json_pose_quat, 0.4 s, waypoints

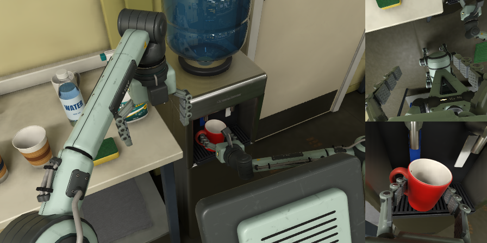R 696 -199 746, 92 -11 -38, -16 -98 -10, 77. L 475 82 1112, 0 0 -100, 0 -100 0, 116. Camera 40 210 1587, 65 -28 -71, -43 -90 -3
{"right": {"position": [0.696, -0.199, 0.746], "rotation": [0.003, 0.826, -0.094, 0.556], "gripper": 0.077}, "left": {"position": [0.475, 0.082, 1.112], "rotation": [0.000, -1.000, 0.000, 0.000], "gripper": 0.116}}

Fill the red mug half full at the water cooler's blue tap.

{"right": {"position": [0.696, -0.193, 0.746], "rotation": [0.058, 0.816, -0.085, 0.569], "gripper": 0.064}, "left": {"position": [0.474, 0.082, 1.112]}}
